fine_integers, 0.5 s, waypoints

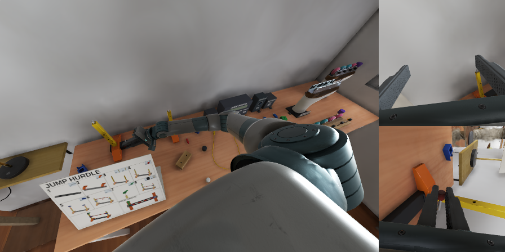R 608 60 138, 42 78 -47, 33 35 88, 14. L 454 493 616, 83 -54 -13, -55 -82 -16, 128. Base. Head -34 53. Camera 115 -40 782, 50 -34 -80, -56 -83 0
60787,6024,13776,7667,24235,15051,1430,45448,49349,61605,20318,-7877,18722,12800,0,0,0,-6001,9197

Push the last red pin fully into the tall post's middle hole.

64598,14301,13399,5270,24160,13606,34,45445,49357,61610,20315,-7891,18732,12800,-3,-15,0,-5980,9194
